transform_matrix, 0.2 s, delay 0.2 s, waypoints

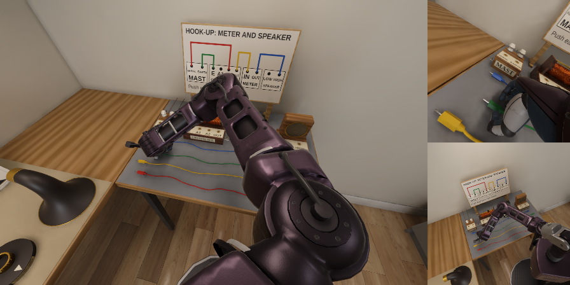R 563 -204 4, 18 18 -97, 56 -83 -5, 13, tips 14 21 90, 14 57 91, 5 36 63, -9 34 56, -18 33 50. Base. Head -46 49. Camera 106 -59 557, 46 -47 -75, -72 -70 0
matrix: 0.806 0.563 0.183 0.563 0.534 -0.825 0.183 -0.204 0.254 -0.050 -0.966 0.004; gripper: 0.013; thumb: 0.014 0.021 0.090; index: 0.014 0.057 0.091; middle: 0.005 0.036 0.063; ring: -0.009 0.034 0.056; little: -0.018 0.033 0.050
base: 0.000 0.000 0.000
head: -0.799 0.850

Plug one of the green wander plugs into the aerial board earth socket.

matrix: 0.803 0.567 0.184 0.562 0.539 -0.822 0.183 -0.204 0.255 -0.048 -0.966 -0.006; ring: -0.009 0.033 0.056; little: -0.018 0.033 0.049
base: 0.000 0.000 0.001
